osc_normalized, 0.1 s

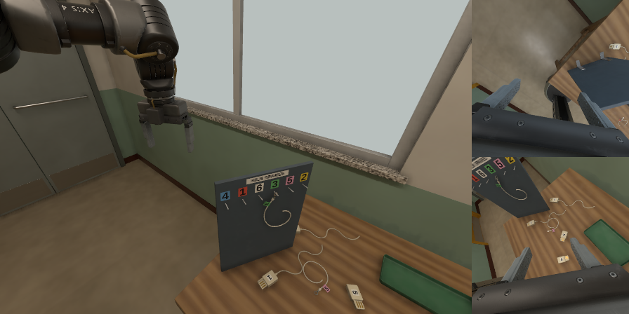R 423 -384 376, 38 53 -76, 64 -75 -20, 74. L 555 306 470, 0 0 -100, 0 -100 0, 110. Base. Camera 138 21 717, 83 20 -52, 23 -97 0

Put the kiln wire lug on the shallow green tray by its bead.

[0.053, 0.061, -0.037, 0.057, -0.088, 0.026, -0.27, 0.000, 0.000, 0.000, 0.000, 0.000, 0.000, -1.00, 0.000, 0.000, 0.000]
